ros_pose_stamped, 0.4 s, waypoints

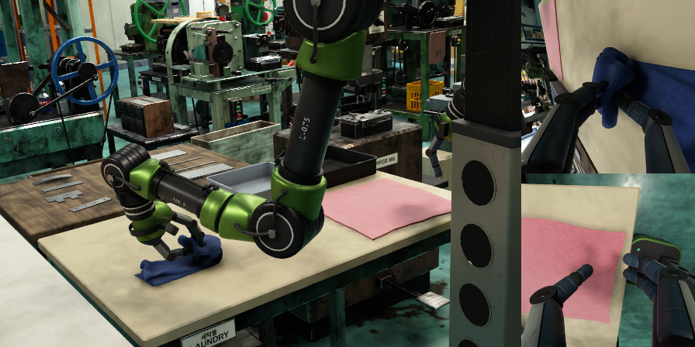R 412 -263 90, 4 2 -100, -95 -32 -5, 41, tips 0 -30 145, 12 28 146, -12 28 147. L 456 367 43, 17 -75 -64, -14 63 -77, 3, tips 0 12 144, 12 -7 149, -12 -8 148. Base. Camera -782 717 581, 88 -37 -29, -40 -91 -7
right_pose: {position: {x: 0.4117, y: -0.2634, z: 0.0899}, orientation: {x: -0.812, y: 0.584, z: -0.012, w: 0.021}}
right_gripper: {position: 0.0405}
right_thumb: {thumb_x: 0.0000, thumb_y: -0.0295, thumb_z: 0.1454}
right_index: {index_x: 0.0115, index_y: 0.0284, index_z: 0.1462}
right_middle: {middle_x: -0.0115, middle_y: 0.0279, middle_z: 0.1466}
left_pose: {position: {x: 0.4558, y: 0.3667, z: 0.0431}, orientation: {x: -0.098, y: 0.901, z: -0.420, w: 0.049}}
left_gripper: {position: 0.0030}
left_thumb: {thumb_x: 0.0000, thumb_y: 0.0125, thumb_z: 0.1444}
left_index: {index_x: 0.0115, index_y: -0.0074, index_z: 0.1486}
left_middle: {middle_x: -0.0115, middle_y: -0.0078, middle_z: 0.1481}
base: {forward: 0.0000, left: 0.0000, turn_left: 0.000}

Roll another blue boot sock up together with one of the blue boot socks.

right_pose: {position: {x: 0.4118, y: -0.2632, z: 0.0899}, orientation: {x: -0.812, y: 0.584, z: -0.012, w: 0.022}}
right_gripper: {position: 0.0407}
right_thumb: {thumb_x: 0.0000, thumb_y: -0.0300, thumb_z: 0.1454}
right_index: {index_x: 0.0115, index_y: 0.0285, index_z: 0.1461}
right_middle: {middle_x: -0.0115, middle_y: 0.0286, middle_z: 0.1467}
left_pose: {position: {x: 0.4524, y: 0.3805, z: 0.0551}, orientation: {x: -0.097, y: 0.920, z: -0.376, w: 0.049}}
left_gripper: {position: 0.0000}
left_thumb: {thumb_x: 0.0000, thumb_y: -0.0025, thumb_z: 0.1374}
left_index: {index_x: 0.0115, index_y: 0.0066, index_z: 0.1406}
left_middle: {middle_x: -0.0115, middle_y: 0.0042, middle_z: 0.1411}
base: {forward: 0.0000, left: 0.0001, turn_left: 0.000}
